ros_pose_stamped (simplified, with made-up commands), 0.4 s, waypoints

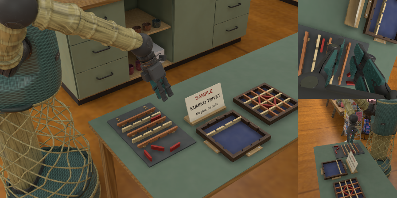R 705 -260 171, 36 -1 -93, 58 -78 23, 23. Base. Camera 747 -1398 982, -7 80 -59, 100 7 -3
pose: {position: {x: 0.7055, y: -0.2596, z: 0.1709}, orientation: {x: 0.928, y: 0.324, z: 0.172, w: 0.066}}
gripper: {position: 0.0234}
base: {forward: 0.0000, left: 0.0000, turn_left: 0.000}

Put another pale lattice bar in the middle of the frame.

pose: {position: {x: 0.6125, y: -0.2552, z: 0.0641}, orientation: {x: 0.944, y: 0.330, z: 0.014, w: 0.004}}
